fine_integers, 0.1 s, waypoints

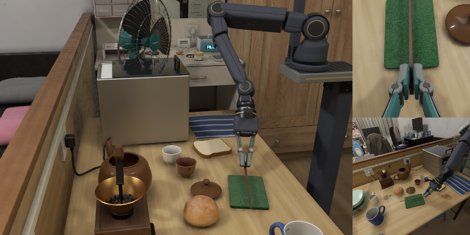R 407 246 45, 16 62 -76, 97 -25 0, 5. Camera 761 1134 582, -15 -91 -39, -99 16 0
40725,24580,4539,-20655,-15989,-7543,537

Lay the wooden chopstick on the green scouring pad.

40733,24846,2654,-20713,-16009,-7532,0
